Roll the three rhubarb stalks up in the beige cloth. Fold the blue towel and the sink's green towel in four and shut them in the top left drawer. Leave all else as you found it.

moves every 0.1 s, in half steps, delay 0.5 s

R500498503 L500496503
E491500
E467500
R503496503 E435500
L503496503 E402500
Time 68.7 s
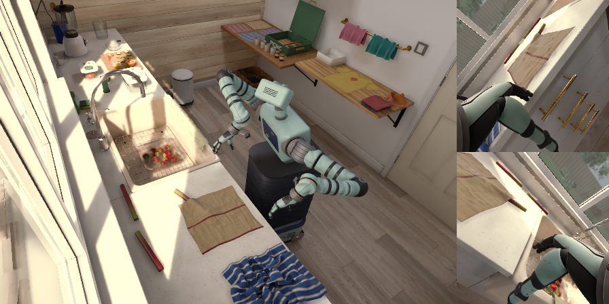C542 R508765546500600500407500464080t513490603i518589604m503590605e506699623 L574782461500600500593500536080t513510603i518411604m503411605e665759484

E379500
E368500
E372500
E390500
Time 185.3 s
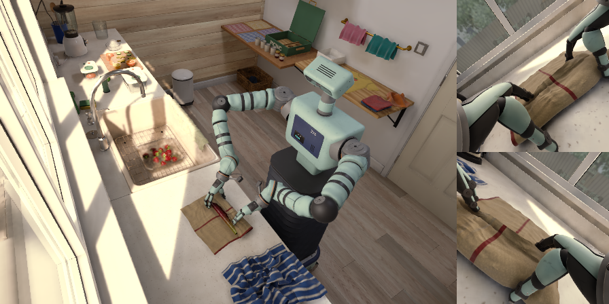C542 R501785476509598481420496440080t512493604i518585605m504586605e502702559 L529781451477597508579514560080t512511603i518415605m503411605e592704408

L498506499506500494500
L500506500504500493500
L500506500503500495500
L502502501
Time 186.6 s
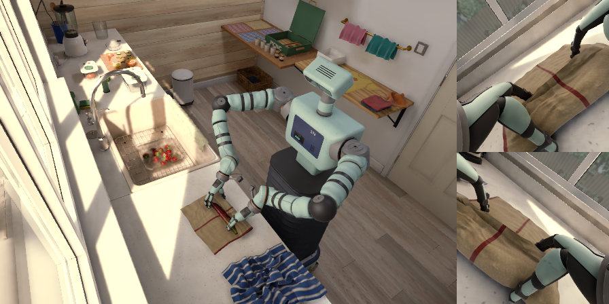C542 R501785476509598481420496440077t513495604i518584605m504585605e502702559 L524785447485598514579504561080t513510603i518417606m503412605e592703409

Rt500506500i500495500m500495500 Lt500496500m500506500
Rt500506500i500501500m500495500 L502496501t500495500m500505500
Rt500502500i500499500m499500500 Lm500505500
Rt500507500i500496500m500499499 Lt500495500m500505500
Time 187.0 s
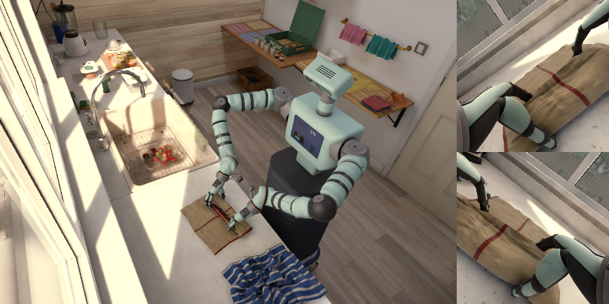C542 R501785476509598481420496440065t512500604i518577605m504579605e502702559 L523785447485598514579504561072t513503605i517421607m503418605e591703409

Rt500511500i500493500m500497499 Lt500495500m500502500
Rt501513500i500491500m500495500 Lm500499500
Rt501513500 Lt500495500m500499500
Lt500495500
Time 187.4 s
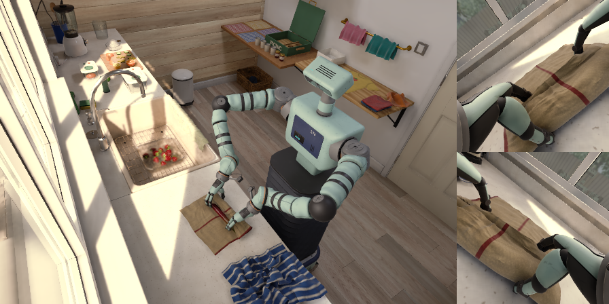C542 R501785476509598481420496440060t513503604i518576605m504576606e502702559 L523785447485598514579504561067t513499605i518413605m503424605e591703409

Lt500495500
Rt500513500 Lt500495500
Lt500495500m500501500
Lt500495500m500501500
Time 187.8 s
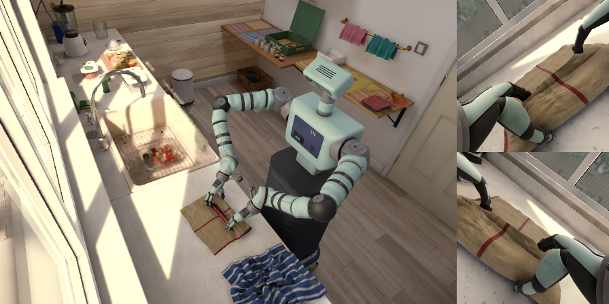C542 R501785476509598481420496440058t513504604i518574605m503576605e502702559 L523785447485598514579504561065t513496604i518413605m503424605e591703409

Lt500495500m500501500
Lm500501500
Lt500495500m500501500
Lt500499500i500501500m500501500
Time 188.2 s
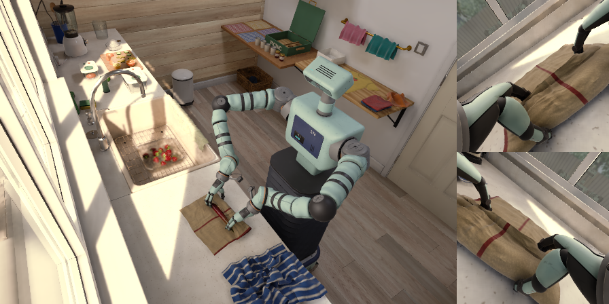C542 R501785476509598481420496440057t513505604i518574605m503576605e502702559 L523785447485598514579504561064t513494604i518413605m503422605e591703409

Lt500495500i500503501m500502500
Lt501490500i500506502m500504500
Lt501488499i500507502m500505500
Ri500492500 Lm500505500
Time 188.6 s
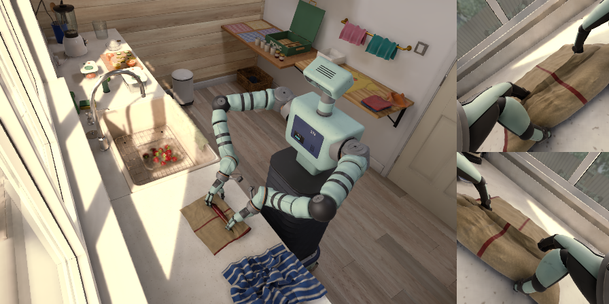C542 R501785476509598481420496440057t513505605i518574605m503576605e502702559 L523785447485598514579504561063t512493604i518413605m503421605e591703409

Rt501510499i500492500m500494500 Lt500492499i500505501m500505500
Rt500508498i500492499m500493499 Lt500494500i500505500m500505500
Ri500492499 Lt500495500m500505500
Rt500508498i500491499m500495499 Lt500495499i500503499
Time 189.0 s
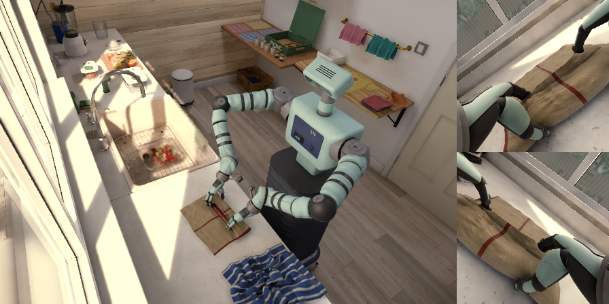C542 R501785476509598481420496440048t513511605i518570605m503573605e502702559 L523785447485598514579504561054t513487604i517418606m503423605e591703409

Rt500507499i500493499m500496500 Lt500495499i500503499m500505499
Ri500493499m500496500 Lt500495499i500503499m500506499
Rt500505500i500494499m500496500 Lt500495499i500503499
Rt500505500i500494500 Lt500495499m500506499
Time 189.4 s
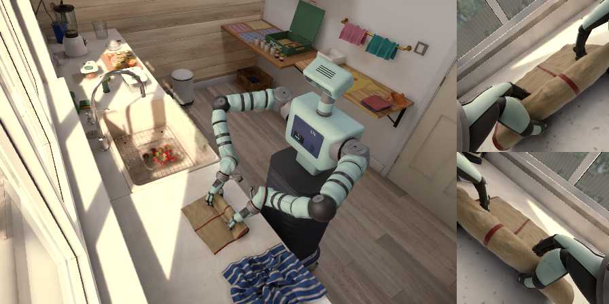C542 R501785476509598481420496440034t513519604i518565605m503567605e502702559 L523785447485598514579504561041t513480604i517425607m503427605e591703409

Rt500505499i499494499m500497499 Lt500495499i500503500m500505500
Rt500505499m500497500 Lt500495499i500503500m500506500
Rt500505499i500494499m500496500 Lt500495500i500503500
Ri500494499 Lt500496500i500503500m500505500
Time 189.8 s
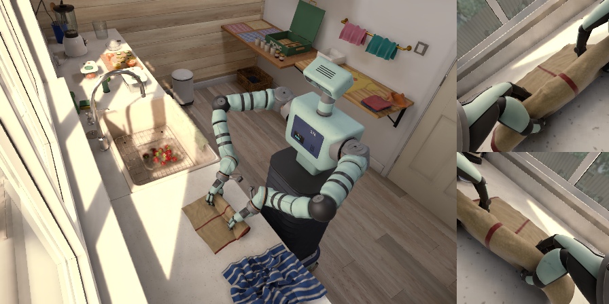C542 R501785476509598481420496440024t513524603i518559604m503562605e502702559 L523785447485598514579504561034t513477603i517428606m504431605e591703409

Lt500496499i500504499m500505499
R502498501t500506499i500493499m500497500 Lt500495499i500504499m500505499
Lm500505499
Rm500497499 Li500502500
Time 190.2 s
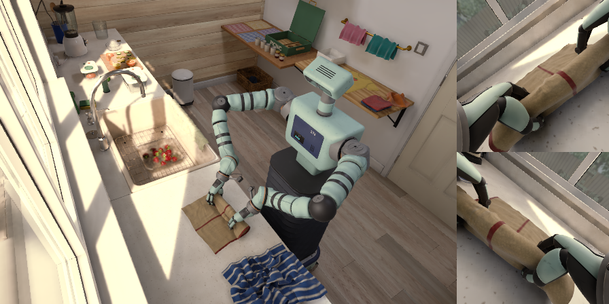C542 R501785476509598481420496440019t513527603i517557605m503559604e502702559 L523785447485598514579504561025t513472602i517432606m504436605e591703409

Rt501507498i499493498m500496499 Lt500495499m500506499
R502498501502500497500t501508498i499492498 L500498500502500497500
R502498501507500492500 L500496500505500491500i500502500
R500496500510500487500 L500494500509500489500t501494499m500507499e492478505
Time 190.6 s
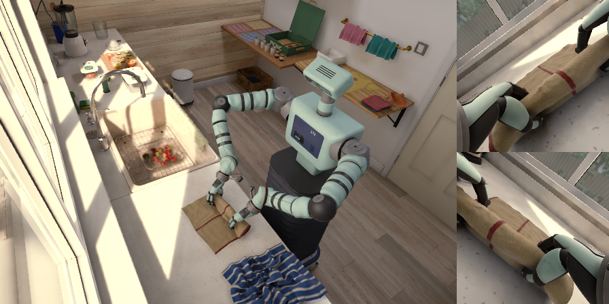C542 R501785475509598481420496440018t513526603i518557605m503558605e502702559 L523785447484598514579504561020t513470603i517436605m503437605e591703409

R498494499511500486500 L498492499511500486500
R500492500512500484500 L498492499512500484500i500502500
R500490500512500484500 L498490499512500484500t501493498m500507499
R498488499512498484500 L501488498512500484500i500502499m500508498
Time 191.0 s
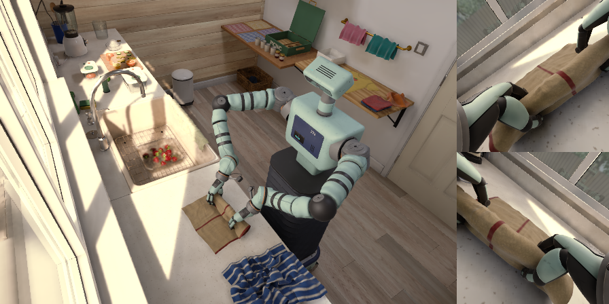C542 R501785476512598483420500440018t513526604i517556605m503557605e503701558 L523785447488598516579500561020t513470603i517437605m503437605e591702409

R498488499512498484500 L501488498512500484500t501492497
R500490500514500485500 L498490499512500484500i500502500
R500490500514500485500 L498490499512500484500
R500490500512500484500 L500490500511500486500i500502500
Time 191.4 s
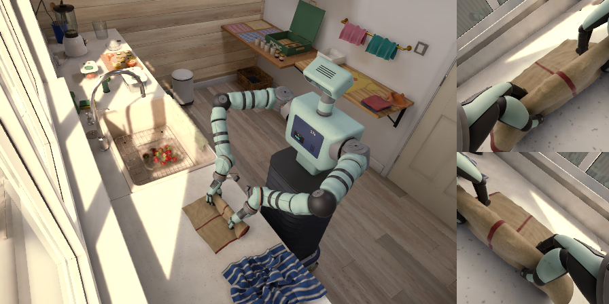C542 R500784476524597492421515441018t513526604i517556605m503557605e503694553 L523784447499597525579485560019t513470604i517438605m503438606e590697410

R500490500511500486500m500497499 L500490500511500486500
R500490500511500486500t500505499 L498490499511500486500t500496499
R500490500511500486500i500497500m500498500 L498490499511500486500
R500492500512500484500i500496499 L500492500512500484500
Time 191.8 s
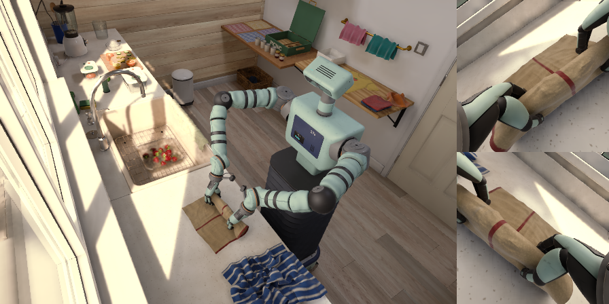C542 R500782475536593501424530442015t513527604i517554605m503556605e505690549 L523782446511593534576470558018t513469603i517439605m503439606e589694411

R498492499512500484500t500504499m500498500 L501492498512500484500i500502500m500503500
R498492499512500484500t500505499i500495499 L499490497512500484500t500496499
R500492500512500484500 L498492499512500484500
R498492499512500484500i500495499m500499500 L498492499512500484500i500503499
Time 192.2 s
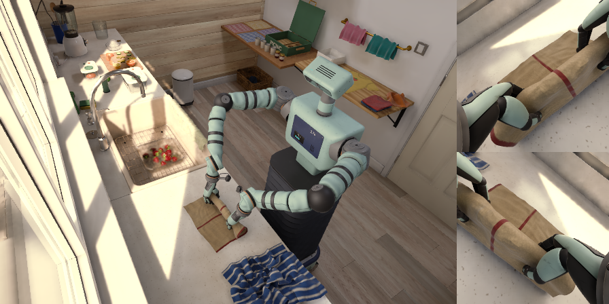C542 R500781475546588509428543445008t514532603i517551604m503554604e505692547 L522781446521588542572457554010t514465602i517440605m503444604e588694412

R498492499515500483500t500506498i500494499m500499500 L498492499513500482500t500495499m500503499
R500492500515500483500 L498492499513500482500
R499492497512500484500m500499500 L500492500513500482500
R498494499511500486500i500493498m500499500 L500492500511500486500i500503500
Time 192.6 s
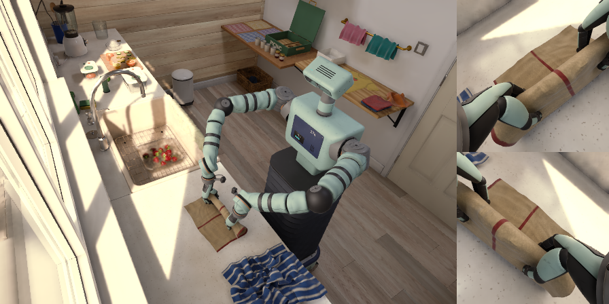C542 R500779475557580517435557450007t513532603i517551605m503552604e506697544 L522779446532580550565443549009t513464602i517440605m503446605e586697413

R502494501510500487500t500507498 L500494500510500487500t501495498
R503494502508500491500 L500494500508500491500m501502499
L502496501502500497500
Rm500499500
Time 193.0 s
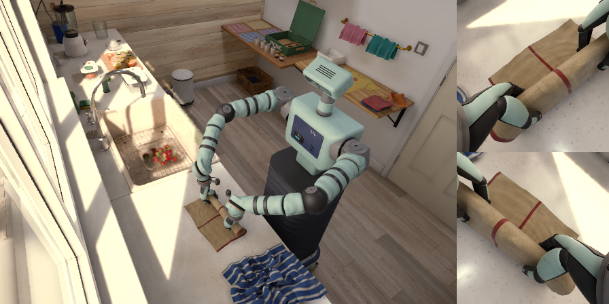C542 R499778474568569525444570457007t513532603i518552605m503551604e509702538 L522778446543569558556429543007t513463602i517441604m503447604e584701415

Lm500502500
hold
hold
Ri499493498
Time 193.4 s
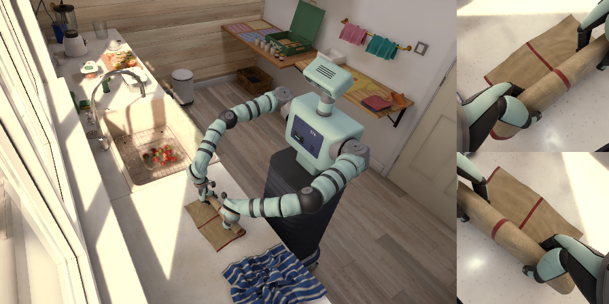C542 R499777474572563529449577461006t513532603i518551605m503550604e511705534 L521777446547563562551423539006t513463602i517441605m504448604e582703417

hold
hold
hold
R504496505 L503496502
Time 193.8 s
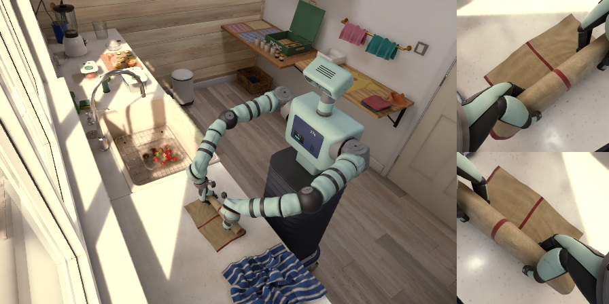C542 R499777474572563529449577461006t513531603i518551605m503549604e511705534 L521777446547563562551423539006t513463602i517441605m504448604e582703417

R508496507494500506500e488502523 L507496504496500507500
R513494510490500513500e479496543 L511496509490500513500
R515494514487500518500 L516494512485500517500
R517494515484500519500 L518494513486500520500
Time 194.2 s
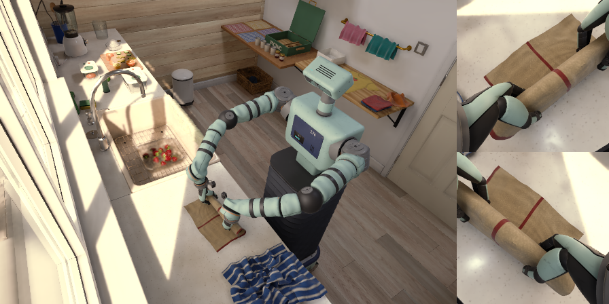C542 R499777474572563529449577461006t513531603i517551605m503549604e511705534 L521777446547563562551424539006t513463602i517441605m504448605e582703417

R517494515484500519500 L518496513486500520500
R516494512486500520500 L516494512486500520500e510470492
R514496511486500520500 L515496509486500520500e504468498
R514498511484500519500 L515498509484500519500e507474497
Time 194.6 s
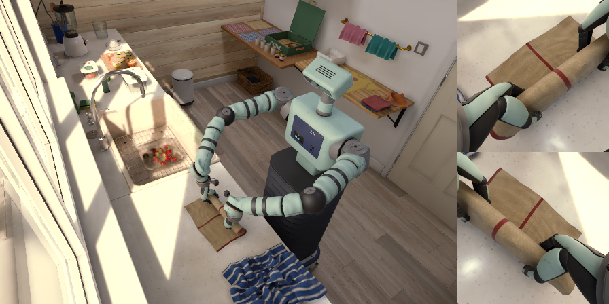C542 R501778476566571525442569457006t513531603i517551605m503549604e507703542 L523777447542571557557431544006t513463602i517441605m504448604e585699414

R514498511484500519500 L514500511484500519500e502478501
R514500511483500520500 L514500511485500521500e502482501
R514500511484500519500 L514500511486500520500t499507502i500502501m500503501e503490499
R514500511487500518500 L513500510487500518500
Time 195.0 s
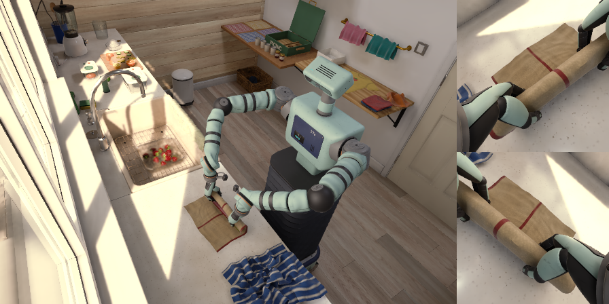C542 R504778478555582516433554450006t513532603i517551605m503549604e504697550 L526778449530582549567446550006t513463602i517441605m504448604e588692412

R511502509488500516500i500493498 L512502507488500516500i500503501m500504501
R509500505490500513500 L510502506490500513500i500505500m500505500
R507498504495500509500 L507498504493500508500i500506500m500500499
Li500506499
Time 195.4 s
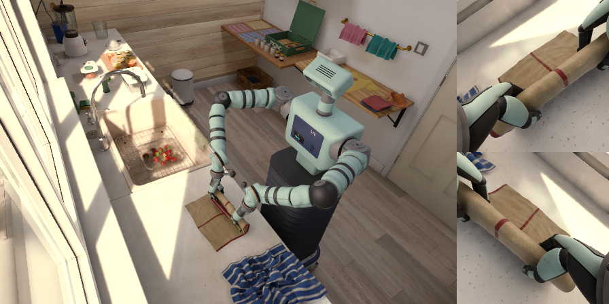C542 R506778480542591505426537444005t513532603i517551605m503549604e503693556 L528778451517591539574462556005t513463602i517442605m504449605e589688411

R502496501500498500500 Li500506500
L502498501t501498499i500502499m500502500
Rt501506498 Lt501493498i500504499m500504500
Lt501488496i500507497m500505499
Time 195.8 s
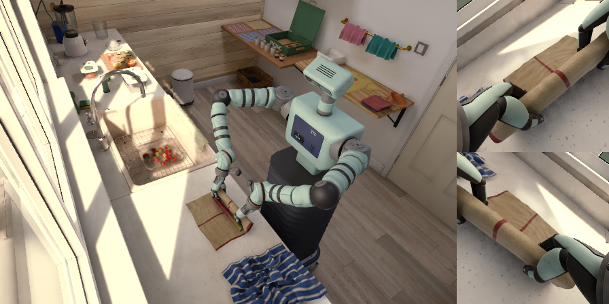C542 R507779481533594499423526442005t513533603i517551605m503549604e503693558 L530779452508594532577474558008t512470604i517446606m504453606e589688411

hold
hold
R503502502 L503502502t501490497
R505508503499500502500 L503506502499500502500
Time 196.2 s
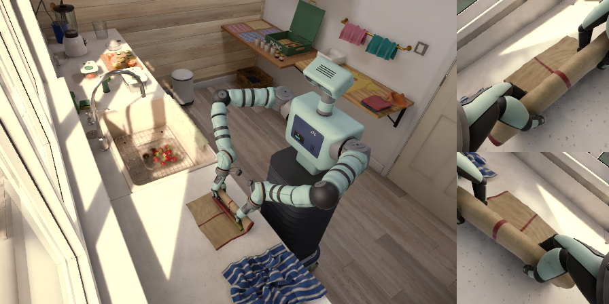C542 R507779481533594499423526442004t513533603i517550605m503549604e503693559 L530779452508594532577474558008t513471604i517448605m504453605e589688411

R505510503 L502510504
R505512503499500502500 L504512505499500502500
R505510503 L505510503
R507512504 L505508503499500502500
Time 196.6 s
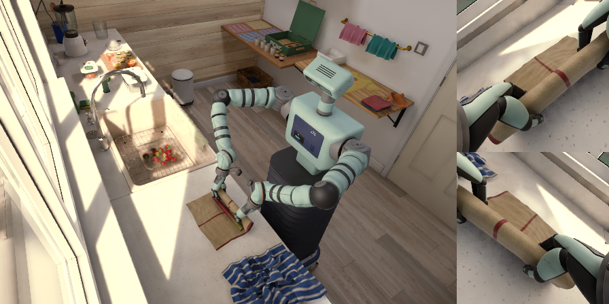C542 R507780481533594499423526442004t513533603i517550605m503549604e503693559 L530780452508594532577474558005t513469604i518449605m504455604e589689411

R507512504500500500500
hold
hold
L500498500
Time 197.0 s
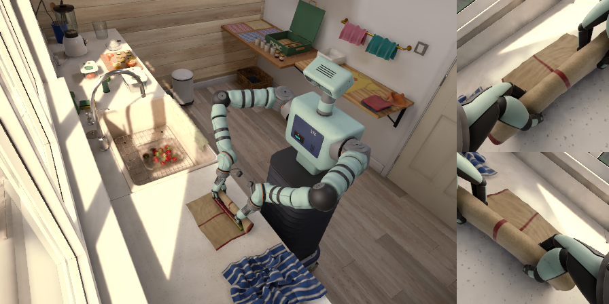C542 R508782481531595498423524442003t513533603i517550605m504548603e502695559 L530783452507595531577475558004t513469604i518449605m504455604e589691411

hold
hold
R503510502t500499500i500501500m500509503 Lt501499499i500500499m500494501
Rt500485502i500512501m500517504 Lt500513501i500489501m500486501
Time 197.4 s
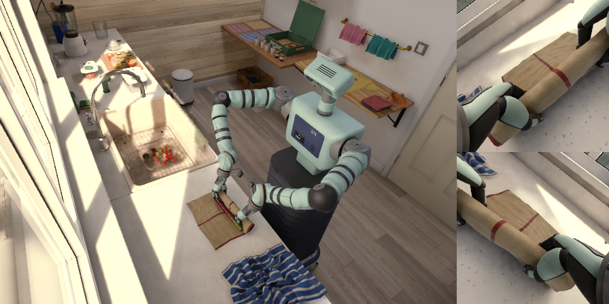C542 R508782481530595497422523442002t513533603i517550605m504546602e502696559 L531784452506595531577476558004t513469604i518449605m504455604e589692411

Rt500477502i500520501m500522504 Lt500522501i500482501m500477501
Rt500477501i500522501m500522504 L498498499t500522501i500481501m500479501
Ri500521500m500522503 Li500488500m500481499
Ri500517499m500523501 Li500495500
R499514502t500498500i500515499m499522501 Li500499500m500496500
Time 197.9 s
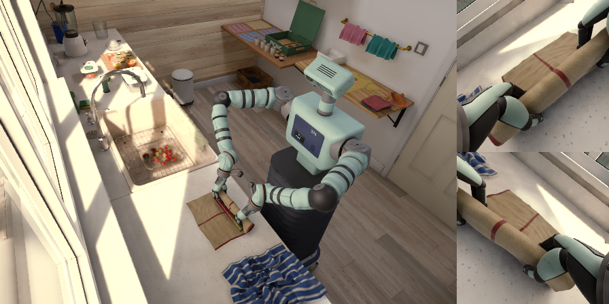C542 R508782481530595497422523442003t513532603i517550604m504545601e502696559 L531784452506595531577476559005t513469603i518448604m504454604e589692411

Rm499520500 Lm500500501
Ri499508499 Lm500501501
Ri499503500m498513501 Lm500501501
Ri500497501m498509502
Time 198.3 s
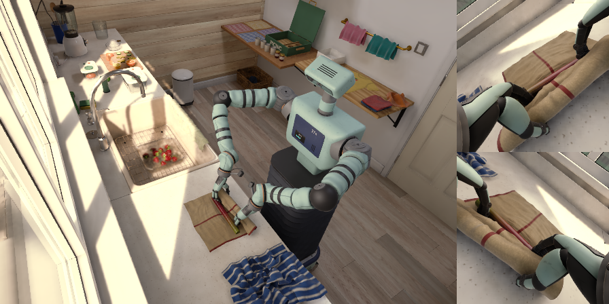C542 R508781481530595497422522441043t513509605i518567605m504562604e502696559 L531783452506595531577476559048t513490605i518429606m504429605e589692411

R501512503i500493501m498506502
Ri500492501m497503502 L498498499m500501500
R499512502m497501501
Ri500497500m497500501
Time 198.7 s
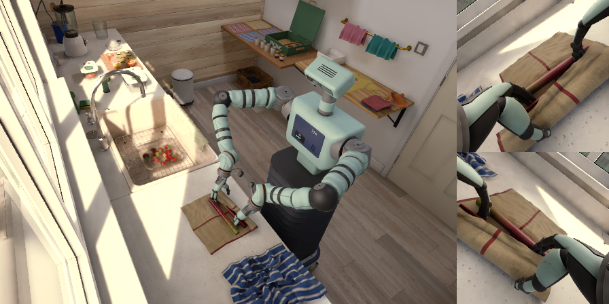C542 R508782481529596496422522441057t513508605i518579604m505576604e502696559 L531783452506595531577476559051t513492605i518429606m504428605e589692411

R501510503m497499501 L497498498
R501510503m497499501
R499510502m497499501 L497498501
Rm498499501 L497496501
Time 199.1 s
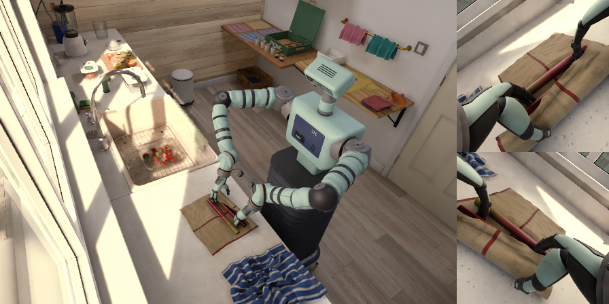C542 R508782481529596496422521441055t513508605i517573605m504578605e502696559 L530783452506595531577476559050t513492605i518429606m504429606e589692411

Rm498499501 Lm500499500
R500510504m498500500 L498498499
Rm498500500 L498498499m499498500
R500510504 L498498499
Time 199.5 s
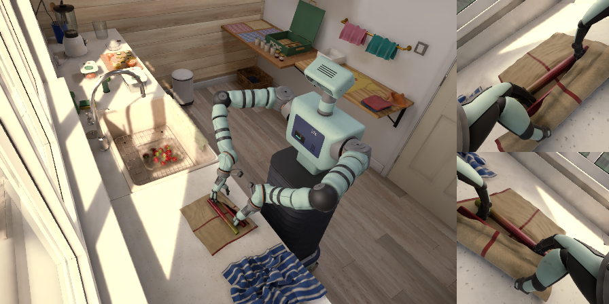C542 R507782480529596496422521441052t513508605i517571605m503574606e502696558 L530783452506595531577476558050t513492605i518429606m504430605e589692411

hold
L498496499
R501510503
Rm499504500 Lm501499500
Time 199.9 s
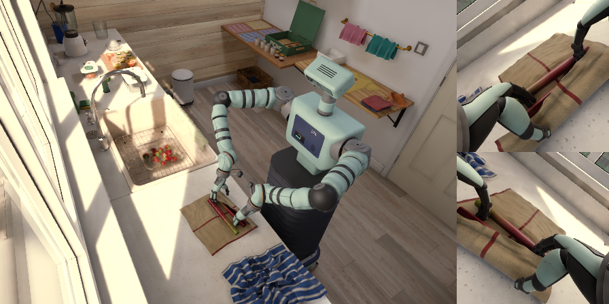C542 R507781480529596497422522441050t513508605i517571605m503571606e502696558 L529783452506595531577476558050t513492605i518429606m504430605e589692411

hold
Rm499506501
Rm499507501
Rm499509501
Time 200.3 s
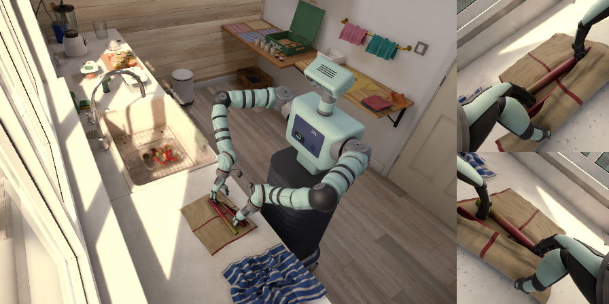C542 R507781480530595497422522441049t513508605i517571605m503568605e503696558 L529783451506595531577476558050t513492605i518429606m503429605e589692411

hold
Rm500510501 L497500501
hold
Rm500509501
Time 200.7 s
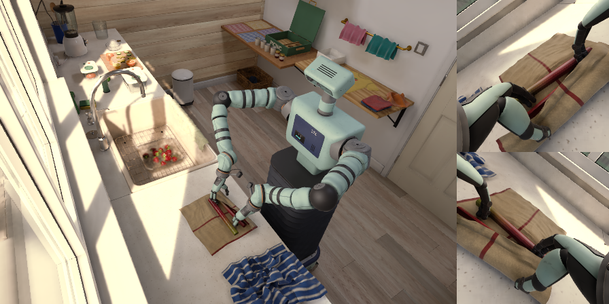C542 R507782480530595497422522441048t513508605i517571605m503566605e503696558 L529783451506595531577476559050t513492605i518429606m504429605e589692411

R501508503m499509501 L498498499
Rm499508501
hold
Lm500501500
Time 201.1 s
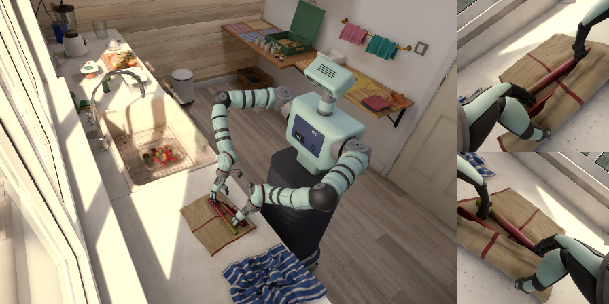C542 R507782480530595497422522441049t513508605i517571605m503569605e503696558 L529783451506595531577476558050t513492605i518429606m504429605e589692411

hold
Rt500502500i500498500m499504500 Lt500498500i500501500m500502500
R501502503504500493500t500504500i500495500m500501500 L498492499502500497500t500495500i500504500m500505500
R497494501506498490500 L497486498503498495500m500505500
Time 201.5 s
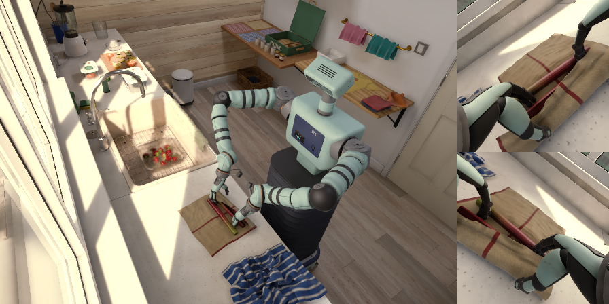C542 R507781480530595497422522441050t513508605i517571605m504572605e503696558 L529783451506595531577476558050t513492605i518429606m504429605e589692411

R496486500506498490500t500504500i500495500m499500500 L497480498504498493500t500495500i500504500m500505500
R497478498508498491500t500504500e503478488 L497476498507498492500t500496500i500505500e500476504
R498474499508498491500t500501500i500499500m500499500e504476486 L498474499507498492500t500496500i500503500e500476504
R498474499507498492500t500506499i500496499m500496499 L498474499507498492500t500499500e496482507
R498476499506498494500t500502500i500499500m500496500 L498478499506498494500t500498500i500503500m500502500
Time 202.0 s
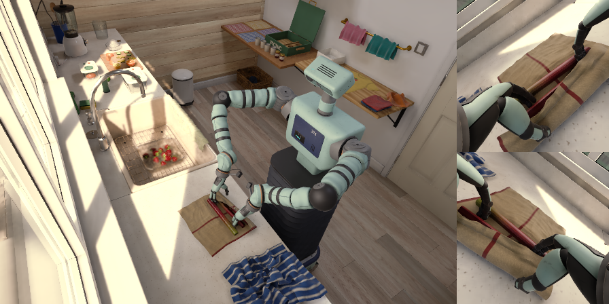C542 R506781480532595498423525441047t513510605i517568605m504572605e503695558 L528782451508595532577474558045t513490605i518431606m504432605e589691411

R498480499504500493500m500495500 L498482499504500493500t499500500i500501500m500501500
R500488500503500495500m500495500
Rm500498500
Rt500505499i500497500
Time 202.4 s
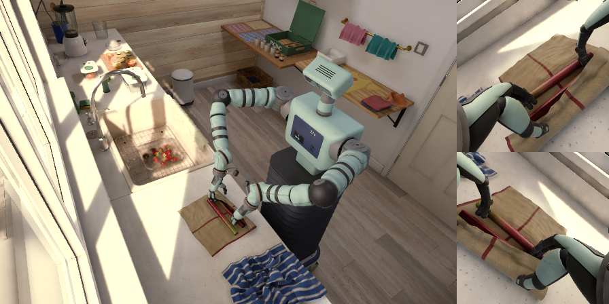C542 R505777479538592504426533442042t513513605i517565605m503572605e503690556 L527777450513592536574467558037t513485605i518435606m504436605e589685412

R502498501t499500500i501500500m500498500
Rt500499500 L503496502
L502496501
R503500499499498502500t500501500i500499500m500501500 L503498502499498502500t500499500i500501500
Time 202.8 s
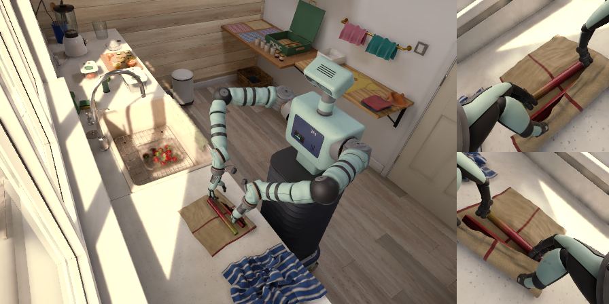C542 R505774479542591507428538442037t513515605i517564605m503566605e503689555 L527775450516591539573463558035t512485605i518437606m504437605e589684412

R501506494499496502500t500501500i500499500m500499500 L507502504499494502500
R502510489499492502500 L509506508498492503500
R503512488496490502500m500498500 L511508509497492505500
R502512489496492502500 L513508510497492505500
